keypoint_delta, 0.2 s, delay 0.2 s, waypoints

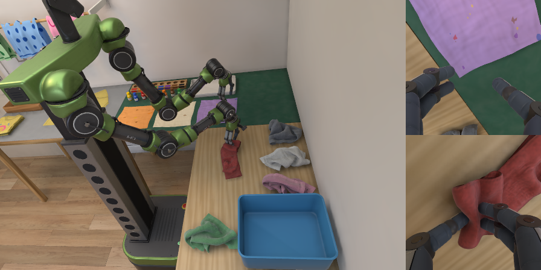R -12 1027 1065, -13 98 -17, -58 -21 -78, 12, tips 0 -14 144, 12 15 146, -12 15 146. L -9 912 1335, 0 100 -1, 64 0 77, 49, tips 0 34 145, 12 -32 147, -12 -33 147. Base. Camera 1062, -11 66 74, 99 17 0

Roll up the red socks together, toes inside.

R476470452533494564545513566t500501500i500499501m500499500 L500499499498500498503500505t500500500i500500500m500501500 B500499500
